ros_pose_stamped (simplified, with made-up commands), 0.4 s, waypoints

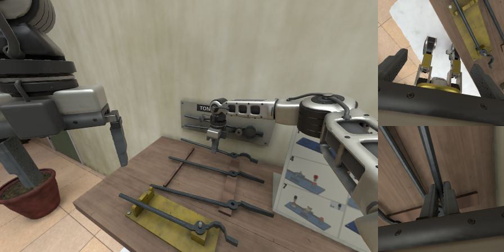R 541 -317 904, -1 1 -100, 62 -79 -1, 11. L 334 74 1109, 0 0 -100, 0 -100 0, 110. Base. Camera 127 -33 1253, 85 -32 -42, -35 -94 0
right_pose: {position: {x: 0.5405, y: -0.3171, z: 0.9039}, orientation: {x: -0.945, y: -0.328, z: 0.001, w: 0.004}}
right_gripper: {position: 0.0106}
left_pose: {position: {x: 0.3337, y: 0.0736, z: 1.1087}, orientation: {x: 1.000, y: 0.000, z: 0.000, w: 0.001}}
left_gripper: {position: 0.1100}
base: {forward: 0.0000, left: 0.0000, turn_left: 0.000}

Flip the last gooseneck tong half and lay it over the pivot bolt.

right_pose: {position: {x: 0.5183, y: -0.2556, z: 0.9355}, orientation: {x: -0.946, y: -0.299, z: 0.039, w: 0.120}}
right_gripper: {position: 0.0000}
left_pose: {position: {x: 0.3522, y: 0.0880, z: 1.1158}, orientation: {x: 0.996, y: 0.015, z: 0.002, w: 0.084}}
left_gripper: {position: 0.0991}
base: {forward: -0.0002, left: 0.0000, turn_left: 0.000}
